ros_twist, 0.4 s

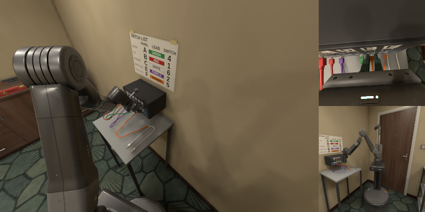R 227 -576 139, -18 -46 -87, -93 37 0, 12. Base. Head -67 42. Camera -138 -81 718, 29 -69 -67, -92 -38 0

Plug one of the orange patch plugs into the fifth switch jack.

twist: {linear: {x: 0.000, y: -0.002, z: 0.000}, angular: {x: 0.00, y: 0.00, z: 0.00}}
gripper: {position: 0.027}
cmd_vel: {linear: {x: 0.000, y: 0.000}, angular: {z: 0.000}}
head: {pan: 0.00, tilt: 0.00}
